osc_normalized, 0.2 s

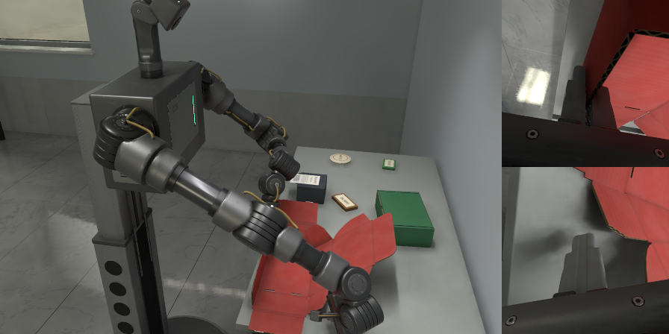R 585 -213 36, -31 62 -72, -38 61 69, 0. L 364 27 48, 0 -50 -87, 100 0 1, 3. Base. Camera 566 -1096 935, -19 87 -46, 98 21 -2

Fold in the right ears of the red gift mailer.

[0.000, 0.000, 0.000, 0.000, 0.000, 0.000, 1.00, 0.000, 0.000, 0.000, 0.000, 0.000, 0.000, 1.00, 0.000, 0.000, 0.000]
